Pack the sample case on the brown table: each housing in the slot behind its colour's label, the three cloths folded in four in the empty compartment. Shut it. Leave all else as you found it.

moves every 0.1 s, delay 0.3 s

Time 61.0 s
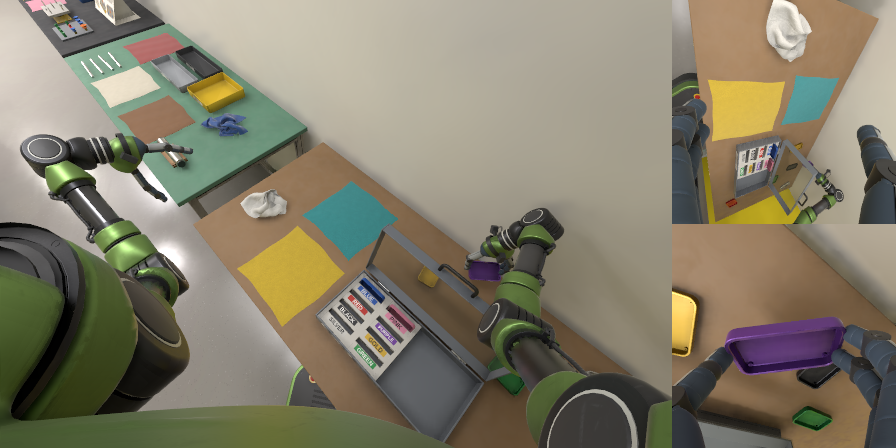C558 R618703338510599489598489484091t500446645i512558646m488550647e580638271 L382637376550584522553451569126t500575645i512426647m488426647e400630293

R498453506509512495500
R496453508508512494500
R493454511508511492500
R489456514507511490500
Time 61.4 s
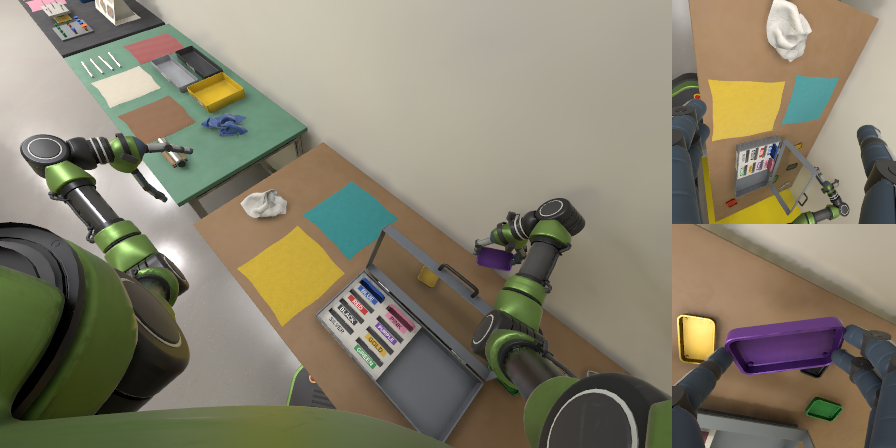C558 R619687341515599498593485467091t500446645i512558646m488550647e577641266 L382637376550584522553451569126t500575645i512426647m488426647e400630294

R483461515507510488500
R477464516507510487500
R470469513507510487500
R464473508508510488500
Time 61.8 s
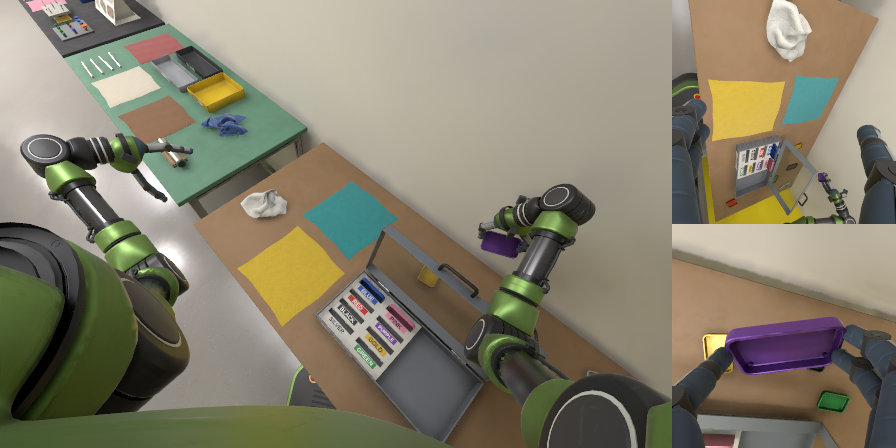C558 R616673345525597504587480455091t500446645i512558646m488550647e574642266 L382637376550584522553451569126t500575645i512426647m488426647e400630294

R459478504509510488500
R456482502509509488500
R455484501510508488500
R454486500511508489500
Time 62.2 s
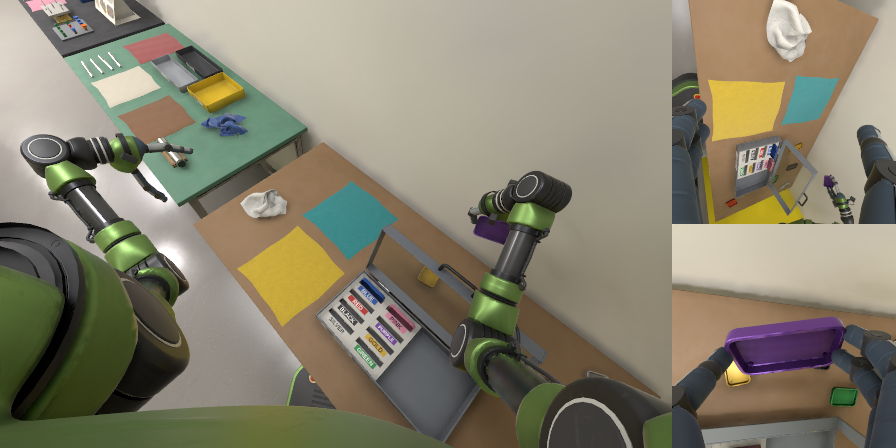C558 R605662350540591508577472442091t500446645i512558646m488550647e567644264 L382637376550584522553451569126t500575645i512426647m488426647e401630293

R454488499511508489500
R454489497511507490500
R454490496512506491500
R454490495512505491500
